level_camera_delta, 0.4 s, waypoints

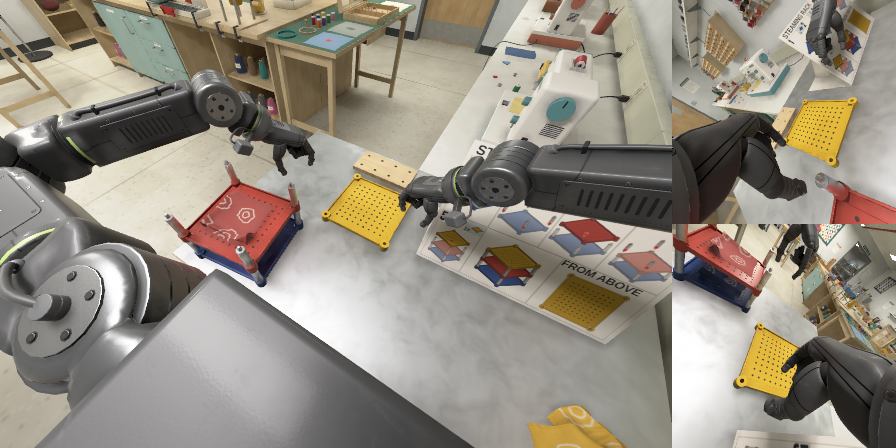R 165 398 310, 2 100 0, -63 1 78, 26, tips 12 12 104, 13 66 105, 5 37 62, -8 34 55, -19 34 49. L -87 358 420, 7 100 3, -90 7 -43, 34, tips 13 -7 104, 13 -70 105, 5 -37 62, -8 -34 55, -18 -33 50. Base. Head 32 54. Camera 561, 0 81 58, 100 0 0

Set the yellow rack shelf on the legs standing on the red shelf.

R493513504506467496501t500499500i500501500m500500500l500500500 L539503544499508503490t500494500i500504500m501500500r500501500l501500499 B500500500
